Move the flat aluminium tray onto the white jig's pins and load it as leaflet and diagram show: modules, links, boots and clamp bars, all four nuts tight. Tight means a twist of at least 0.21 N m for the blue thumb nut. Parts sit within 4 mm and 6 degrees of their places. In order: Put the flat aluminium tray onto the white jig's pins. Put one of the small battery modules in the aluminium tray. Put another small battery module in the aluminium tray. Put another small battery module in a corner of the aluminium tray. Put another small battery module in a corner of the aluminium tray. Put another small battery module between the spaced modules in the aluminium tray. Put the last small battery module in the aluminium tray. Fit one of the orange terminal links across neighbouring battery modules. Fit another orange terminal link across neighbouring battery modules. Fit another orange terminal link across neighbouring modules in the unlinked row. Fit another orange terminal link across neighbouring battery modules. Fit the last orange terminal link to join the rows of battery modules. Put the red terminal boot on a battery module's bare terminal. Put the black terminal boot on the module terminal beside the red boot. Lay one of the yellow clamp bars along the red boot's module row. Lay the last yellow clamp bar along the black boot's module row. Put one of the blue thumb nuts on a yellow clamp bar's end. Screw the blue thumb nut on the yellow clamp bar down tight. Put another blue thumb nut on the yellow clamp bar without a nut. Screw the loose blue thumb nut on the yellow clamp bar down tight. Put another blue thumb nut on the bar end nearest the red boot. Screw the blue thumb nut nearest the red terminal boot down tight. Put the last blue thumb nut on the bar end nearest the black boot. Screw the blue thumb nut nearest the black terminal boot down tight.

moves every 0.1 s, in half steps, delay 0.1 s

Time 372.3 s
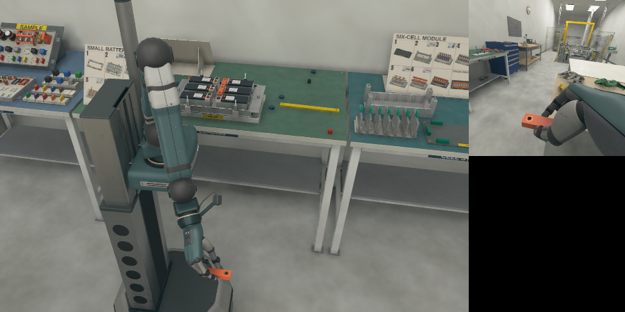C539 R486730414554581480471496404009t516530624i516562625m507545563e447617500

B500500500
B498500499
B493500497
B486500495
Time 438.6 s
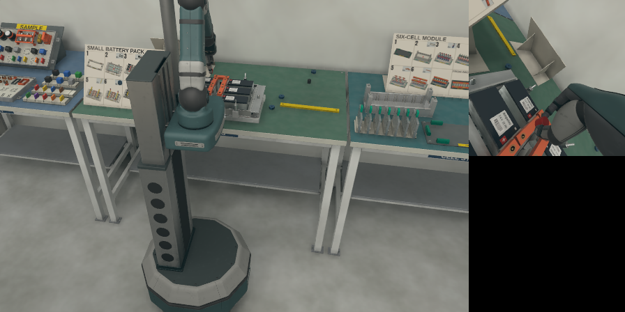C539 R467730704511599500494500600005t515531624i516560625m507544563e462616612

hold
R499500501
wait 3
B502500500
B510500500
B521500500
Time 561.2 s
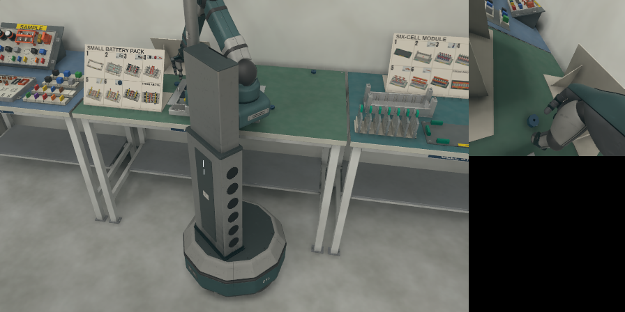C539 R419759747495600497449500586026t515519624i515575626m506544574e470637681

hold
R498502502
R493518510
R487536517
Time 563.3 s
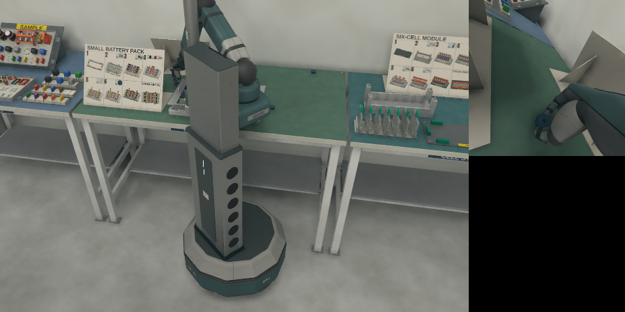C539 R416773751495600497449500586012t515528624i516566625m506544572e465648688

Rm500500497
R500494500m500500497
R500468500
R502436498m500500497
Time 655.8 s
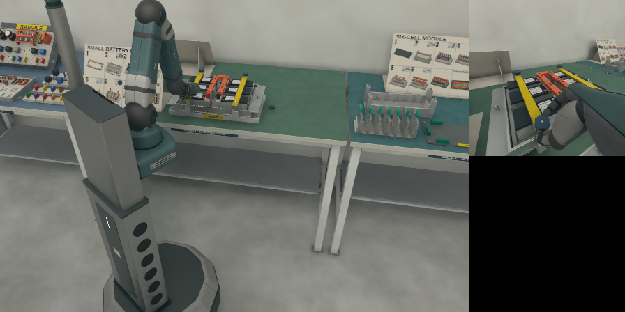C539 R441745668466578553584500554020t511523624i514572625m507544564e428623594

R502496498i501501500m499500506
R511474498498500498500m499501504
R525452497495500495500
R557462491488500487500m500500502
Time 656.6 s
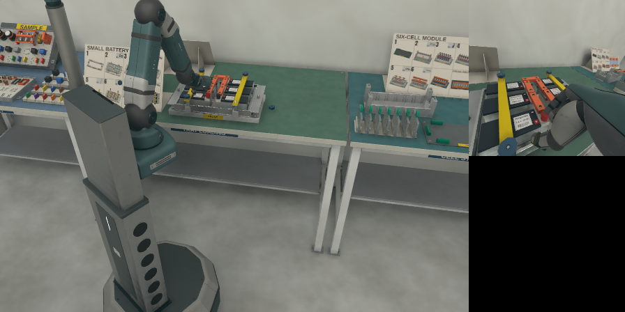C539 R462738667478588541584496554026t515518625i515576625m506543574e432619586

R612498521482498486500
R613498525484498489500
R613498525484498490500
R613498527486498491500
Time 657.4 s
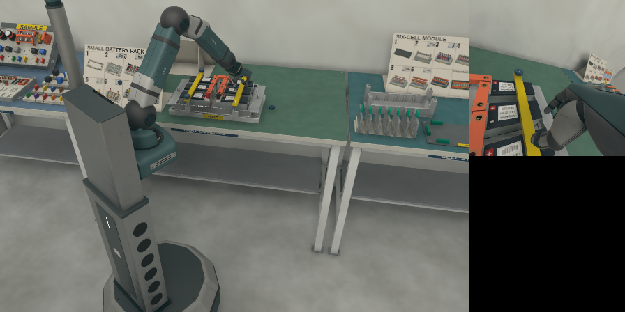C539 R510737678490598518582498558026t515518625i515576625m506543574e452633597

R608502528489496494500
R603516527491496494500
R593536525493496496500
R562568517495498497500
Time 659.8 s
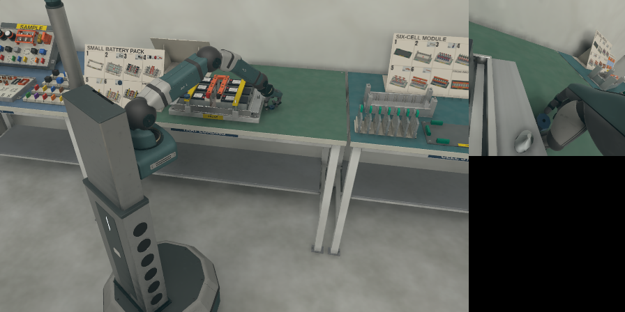C539 R542773689490598518587500549025t515519625i515575625m506543574e473672611

Rt501502499i500499500
Rt500506499i500495499m500500499
Rt500504500i500496500m500501500
Rt500503500i500497500
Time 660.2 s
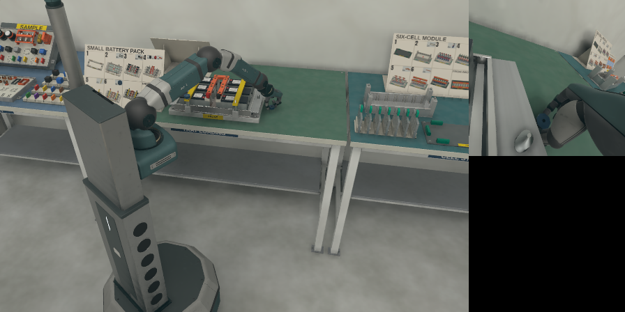C539 R542773689490598518587500549015t516526624i516569625m506543574e473672611

Rt500498500i500502500
Rt500503499i500497499m500500499
Rt500509498i501492498m500500497
Rt500513497i501487497
Rt501512497m500500497
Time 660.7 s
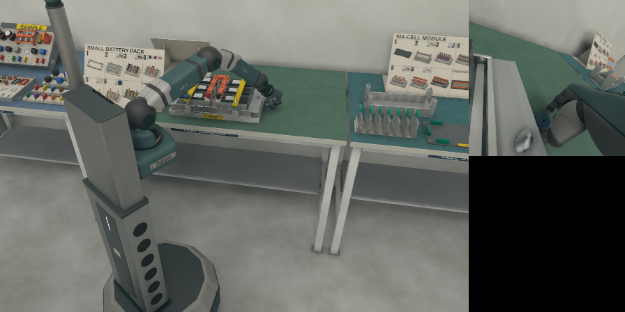C539 R542773689490598518587500549012t515528624i516567625m506544572e473672611

Rm500500497
Rm500500497
Rm500500497
Rm500500497
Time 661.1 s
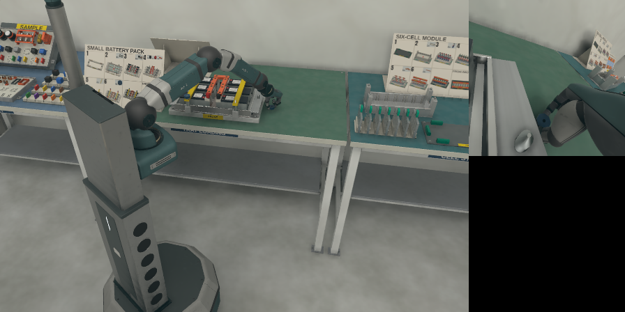C539 R542773689490598518587500549011t515529624i515567625m506544569e473672611

R500496500
R500474500m500500497
R498446500
R495420497m500500497
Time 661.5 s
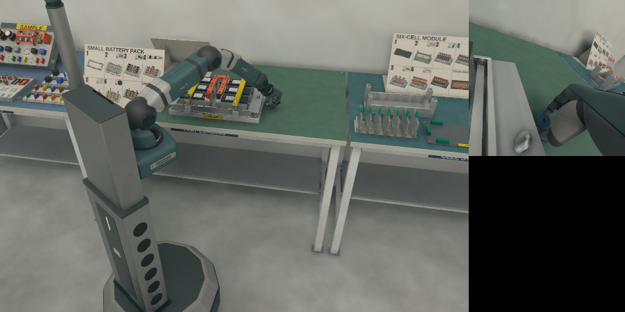C539 R542771689490598518587500549011t515529624i515567625m506544566e472671611

R487410491
R468420477
R448436463500498500500
R434454454
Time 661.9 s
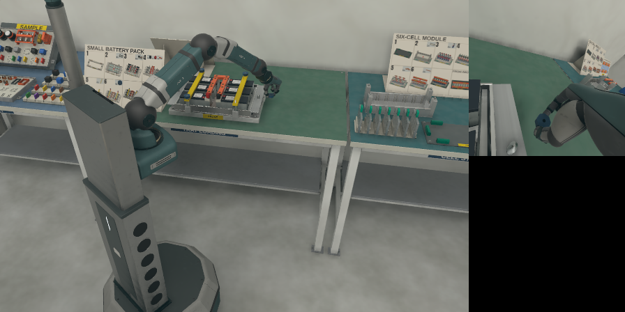C539 R538754687490598518587500549011t515529624i515567625m506544563e468656607

R425468450498496502500
R421474447498496502500
R421474445
R421474445500496502500
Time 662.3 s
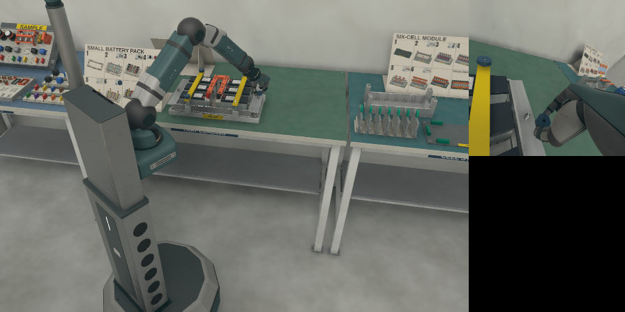C539 R521745674490598518586499551011t515529624i515567625m506544563e456635597

R421476447
R425478450498496502500
R430478453498496502500
R445482462498496502500
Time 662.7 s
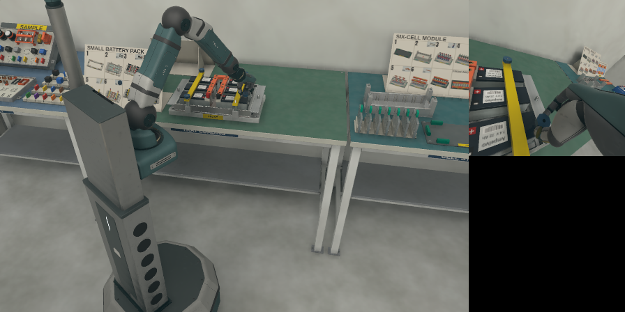C539 R506740664489598518585499553011t515529624i515567625m506544563e448627590

R460488475
R478496489500498500500
hold
hold
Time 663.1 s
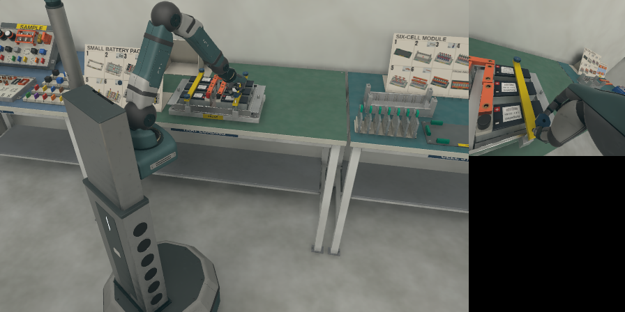C539 R498737658489598518583499555011t515529624i515567625m506544563e442622585

R500500500498500502500
hold
hold
R500506500
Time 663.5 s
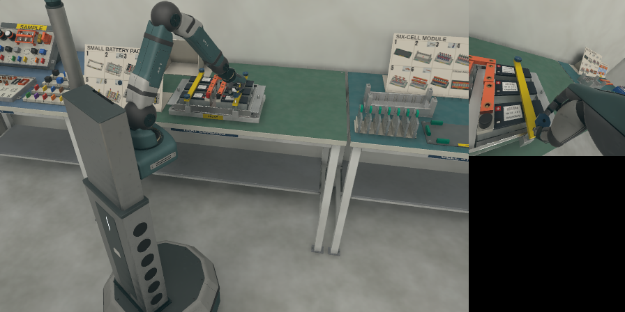C539 R497737658488598517583500555011t515529624i515567625m506544563e442622585

R498514502
R498516502
R500512500
R500512500
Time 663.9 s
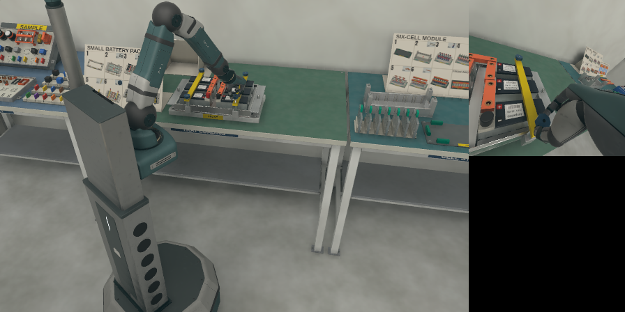C539 R497739658488598517583501555011t515529624i515567625m506544563e443623586

R500514500
R500516500
R500518500
R500512500
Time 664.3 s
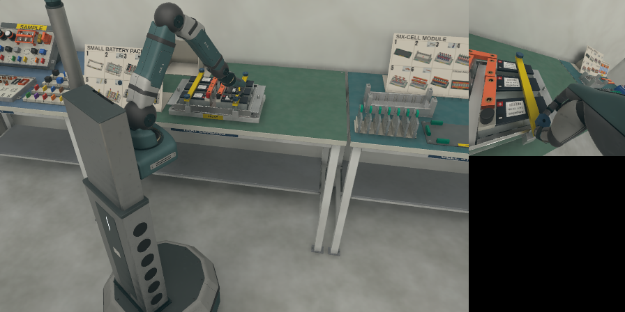C539 R497743658488598517583501555011t515529624i515566625m506544563e445624588

hold
R500504500500500500500
hold
Rt501509498i502492498m500501500
Rt500503499i500497499
Rt500499500i500501500m500499500
Rt500497500i500503500m500499500
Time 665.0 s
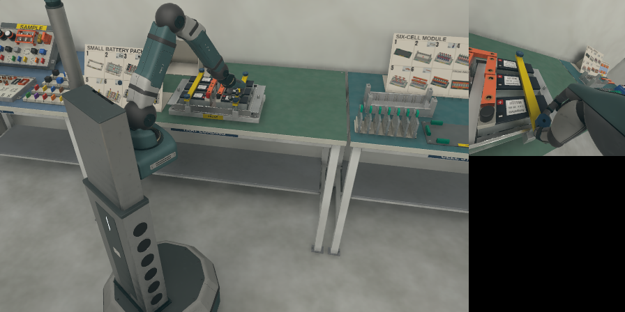C539 R497743658488598517583500555013t515528624i515567624m506545563e445624588

Rt500495500i500505500
Rt500492500i500507500m500500505
Ri500505501m500499507
Rt500497501m500499507
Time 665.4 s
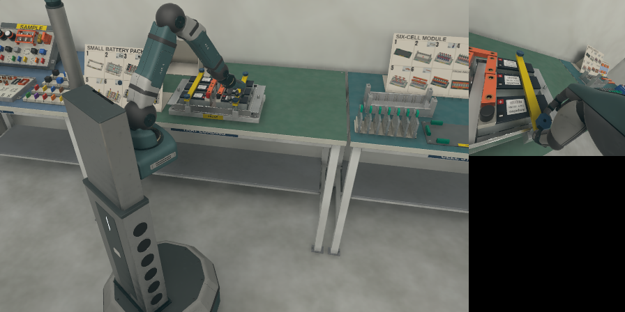C539 R497744658488598517583500555023t515520624i515574625m506543567e445624588

Rm500500506
R495494497493498505500m500501504
R491490492486496507500m500501503
R495492485
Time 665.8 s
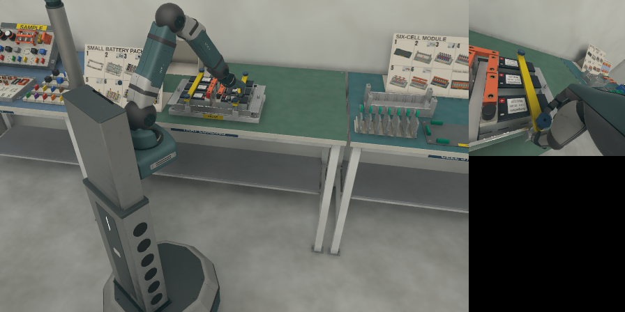C539 R496743657485598512582506556024t515520625i515574626m506543573e444624587

R501498478496500501500
R497500475498502502500
R493500476
R486502479i500495499
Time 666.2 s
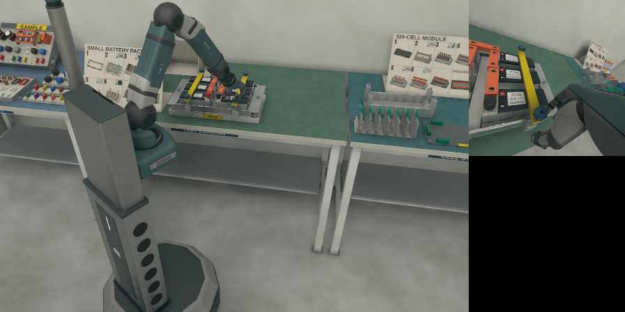C539 R495743652485598510583507556027t515520625i515579626m506544574e443622585

R479502483i500493499
R473500490500498500500i501492499
R469500502500494500500i502491499
R472500517500492500500i502491499
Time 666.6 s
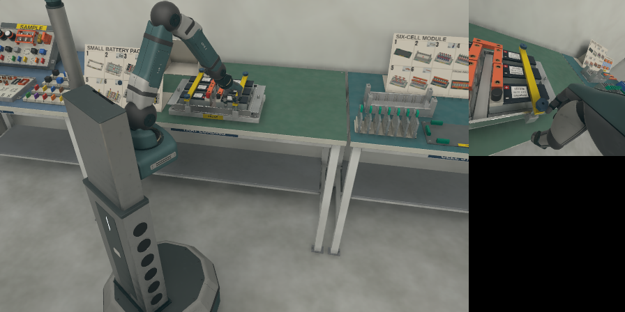C539 R491743649484598510582507557025t515520625i514576625m506544574e441621583

R478500530500492500500i502493500
R487502536500494500500i502500501
R499502535500496500500i501504502
R510502529i500508502
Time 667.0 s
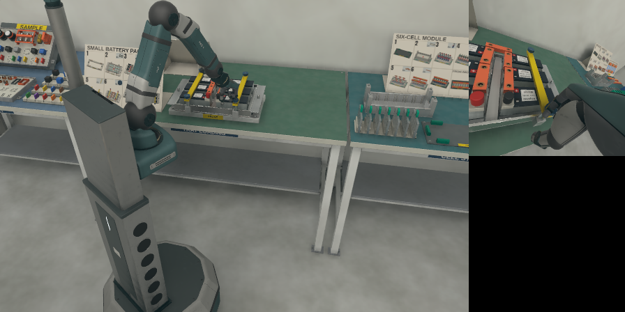C539 R488742654484598509580507560019t515520625i516563624m506544574e441621585

R518504522i499512502
R524504513500502500500i498515502
R530502504500504500500i498518502
R530502492502506500500i497517501
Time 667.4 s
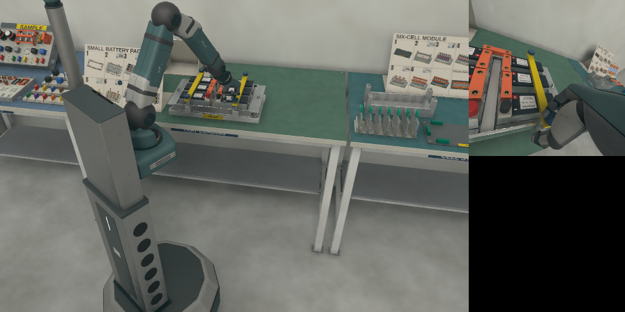C539 R491743658484598509580507560020t515520625i518567625m506544574e442623587

R526502483502508500500i498512500
R517500479500506500500i498505500
R508500481500504500500i499496500
R500500480i500492500
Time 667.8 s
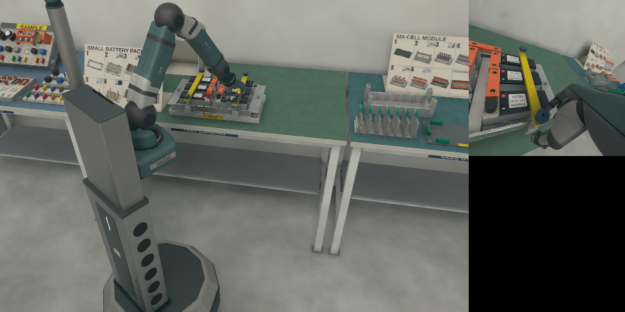C539 R496743654485598510583507556028t515520625i514582626m506544574e444623586

R493500476500502500500
R486500479
R478500485500498500500i501495500
R473500494500496500500i501493499
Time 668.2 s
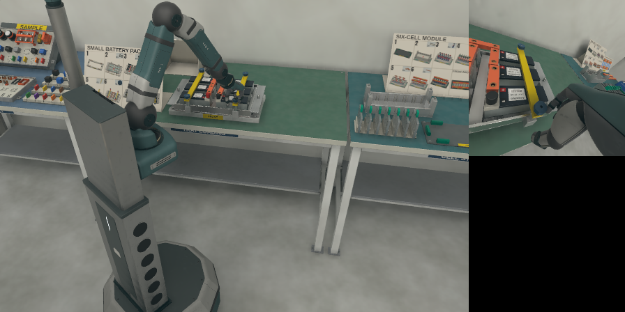C539 R494743650485598511583507555027t515520625i514579626m506544574e443622585

R471502502500494500500i502492499
R472502517498492500500i503491499
R476500530498492502500i503492500
R483500542500494500500i502496500
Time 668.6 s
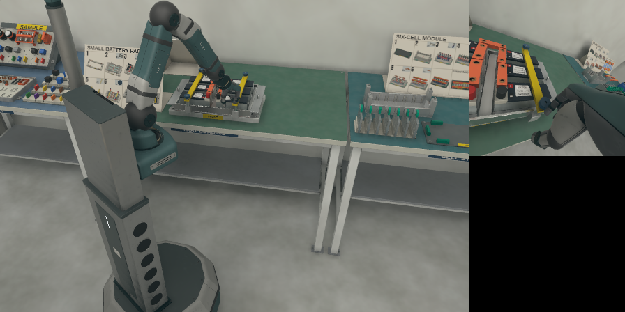C539 R489743651484598510581507558020t515520625i515567624m506544574e441621584

R496504538500494500500i501504501
R510504531i500508502
R517504524500500500500i499512502
R524504513500504500500i498516503
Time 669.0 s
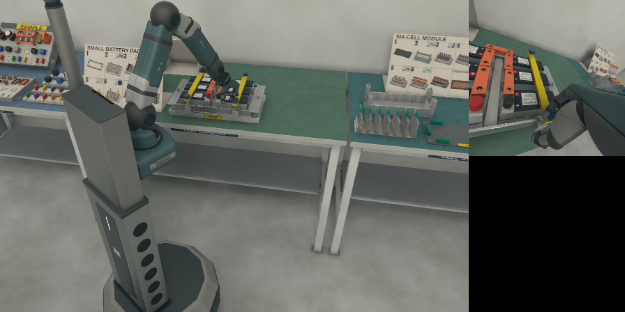C539 R489743656484598509579507560017t515520625i518561623m506544574e441622587

R530502502i498518502
R528502492500506500500i498517502
R524502483i498511500
R514500480500506500500i498504500
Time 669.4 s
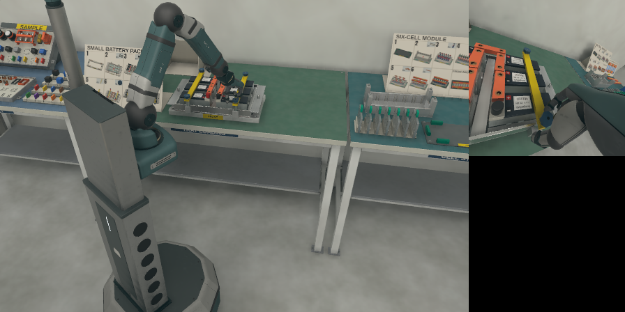C539 R495743657484598510581507558027t515520625i516580626m506544574e444624588

R508500481i499496500
R500500480500504500500i499493500
R493500476i500493500
R486500479
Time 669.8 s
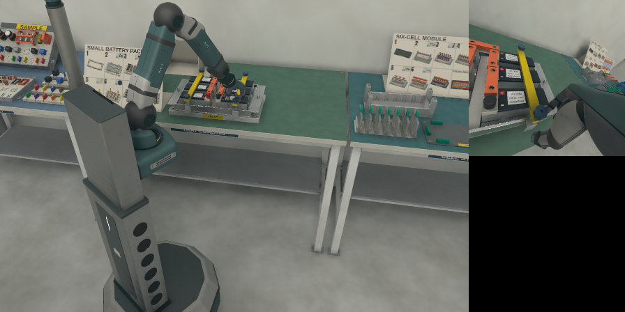C539 R495743652485598511583507555026t515520625i514579626m506544574e443622585

R478500485500498500500i501494499
R473500494500496500500i501493499
R471502504500494500500i502492499
R474500517500492500500i503493499
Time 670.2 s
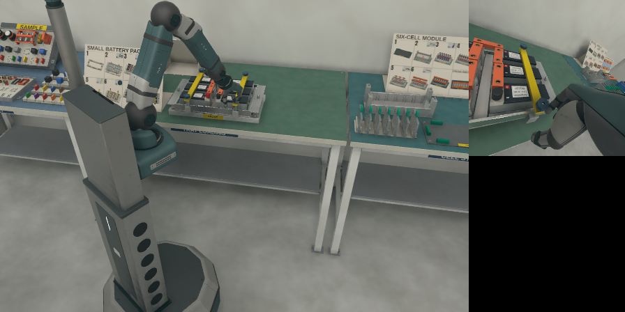C539 R492743649485598511582507556026t515520625i513577625m506544574e442621584

R476500530498492500500i503494499
R486500538500492500500i502499500
R499504536i501505501
R510504531500498502500i500508502
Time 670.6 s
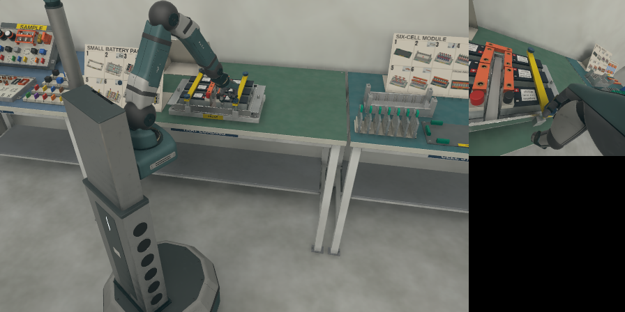C539 R489743655485598510580506560019t515520625i517563623m506544574e441622586

R517504524i499512503
R526504514500502500500i498515503
R530504502500504500500i498516502
R527502489500506502500i498513501
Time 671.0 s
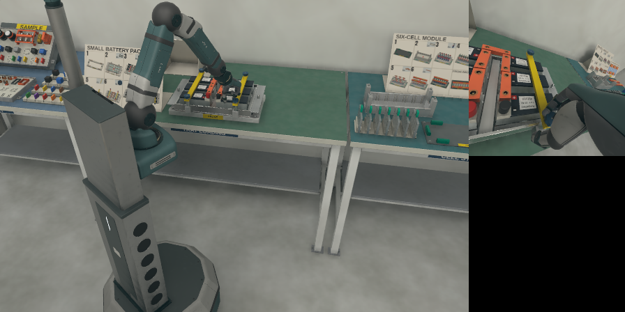C539 R493743658484598510580507559024t515520625i517575626m506544574e443624588

R522500484500506500500i498507500
R514500482500506500500i498501500
R506500481500504500500i499495500
R499500477i500493500
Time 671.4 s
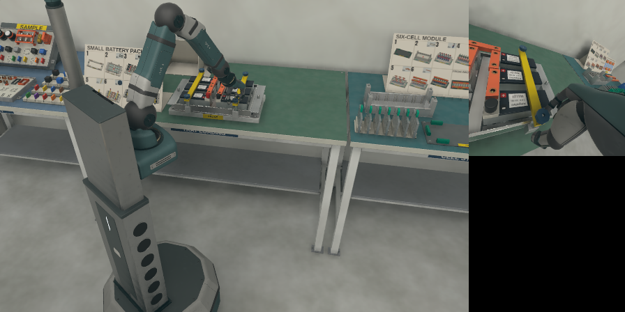C539 R496744655484598510582507556027t515520625i515581626m506544574e444624587

R493500476500502500500
R486500481
R479500485500498500500i501494499
R473500494500496500500i501493499
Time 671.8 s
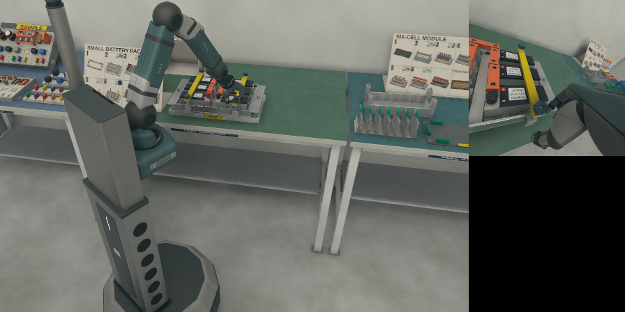C539 R494743650485598511583507555027t515520625i514579626m506544574e443622585

R471502504500494500500i502492499
R474502517500492500500i502493499
R475502532500492500500i503493499
R483500542500492500500i502498500
